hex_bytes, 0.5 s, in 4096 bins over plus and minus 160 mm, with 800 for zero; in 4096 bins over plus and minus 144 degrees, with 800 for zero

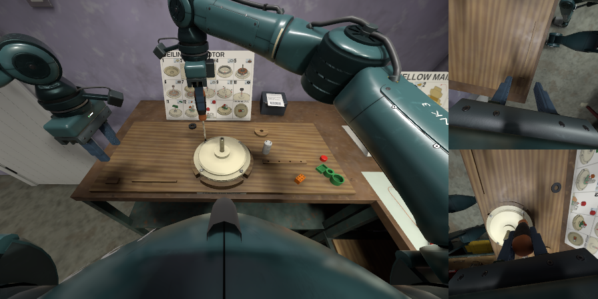R -70 241 407, 1 100 -1, -11 1 99, 29. L -301 289 263, 1 100 1, 0 1 -100, 46. Base. Head 0 48. Camera 462, 0 74 67, 100 0 0

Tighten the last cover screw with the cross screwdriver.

7F6805802803801B83FCA80080080080080080093F800800800800800
